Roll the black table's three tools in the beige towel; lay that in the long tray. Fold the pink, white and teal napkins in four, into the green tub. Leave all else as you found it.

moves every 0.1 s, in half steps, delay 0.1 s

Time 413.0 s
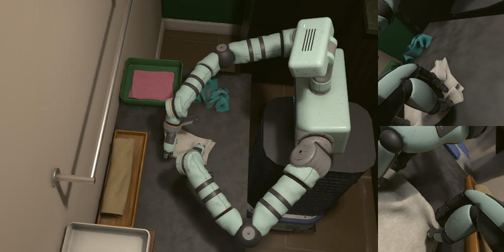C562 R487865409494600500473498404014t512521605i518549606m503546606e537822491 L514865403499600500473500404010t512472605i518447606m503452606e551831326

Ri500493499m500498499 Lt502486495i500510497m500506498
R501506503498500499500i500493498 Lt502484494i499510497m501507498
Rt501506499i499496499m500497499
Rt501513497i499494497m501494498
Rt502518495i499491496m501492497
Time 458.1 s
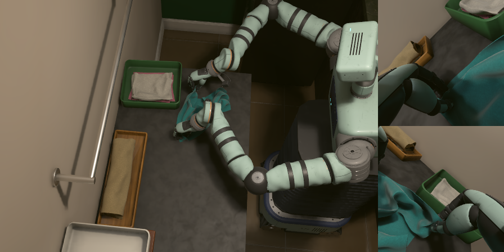C562 R510856475483598487402483505000t511531606i515540605m504539606e585810540 L499865429500600500599500513012t513473605i518446605m503450605e561822366

Lt500495500i500505500m500505500
Lt500494500i500506500m500505500
Lt500494500i500506500m500505500
Lt500493500i500506500m500505500
Lt500493499i500507498m500506499
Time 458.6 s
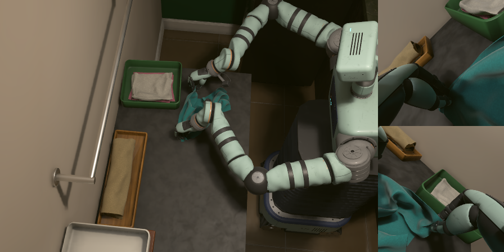C562 R510855475482598487402483505000t511531606i515540605m504539606e585810540 L499865429500600500599500513001t512468606i518454606m503456606e561822366

Lt500495498m500502499
R501498498 Lt501488496i499508497m500504497
Lt502481493i498510496m501506496
Lt502477491i498512495m501508496
hold
hold
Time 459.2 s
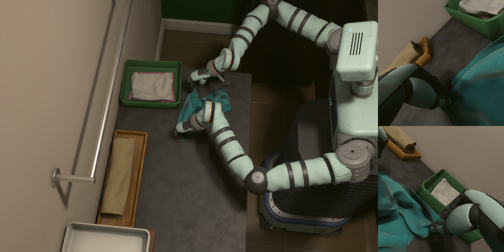C562 R510856475482598487402483505000t511531606i515540605m504539606e585810540 L499865429500600500599500513000t512468606i519457606m503457606e561822366

hold
R500492500502500501500 L502490497501502503500
R499486502 L504478493499504506500i497512495
R499478502502500504500 L508460491498504511500t502478492
R501472498504500505500 L512448488501506514500
R503468495505502507500 L514446485502510517500
